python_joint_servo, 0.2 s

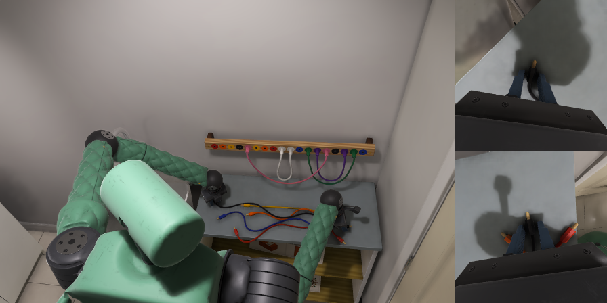R joints 10 1 16 93 -21 -93 62, 694 -470 15, 5 -34 -94, -99 -15 0, 27. L joints 79 26 -126 91 -115 54 -59, 738 132 15, 12 11 -99, 67 -75 0, 28. Torso joints 923. Camera -262 -316 1534, 64 22 -73, 21 -97 -11
right.servo_j([0.175, 0.009, 0.285, 1.616, -0.359, -1.617, 1.089])
right.gripper.move(0.027)
left.servo_j([1.382, 0.458, -2.206, 1.580, -2.003, 0.945, -1.025])
left.gripper.move(0.028)
torso.move(0.923)

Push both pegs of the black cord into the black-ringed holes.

right.gripper.move(0.004)
left.gripper.move(0.001)
